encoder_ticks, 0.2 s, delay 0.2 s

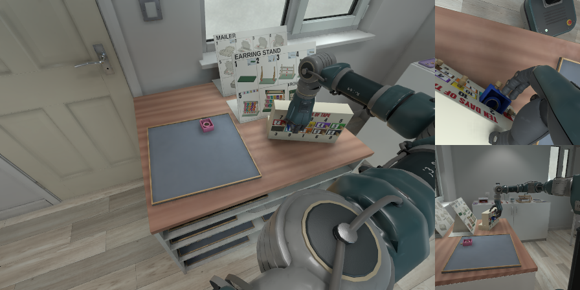R joints 94 115 -96 93 -94 85 34, 235 -674 962, 36 -54 -76, -42 63 -65, 59, tips 15 6 124, 24 80 126, 6 80 125, -10 40 66, -21 39 60. Torso joints 703. Base. Head -50 48. Camera 101 -67 1423, 43 -51 -74, -77 -64 0
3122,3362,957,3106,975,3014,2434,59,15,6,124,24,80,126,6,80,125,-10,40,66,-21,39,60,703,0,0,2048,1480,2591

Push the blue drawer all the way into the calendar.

3127,3420,910,3198,890,2895,2488,50,15,21,124,24,80,125,6,80,125,-10,40,66,-21,39,60,699,0,0,2048,1480,2591
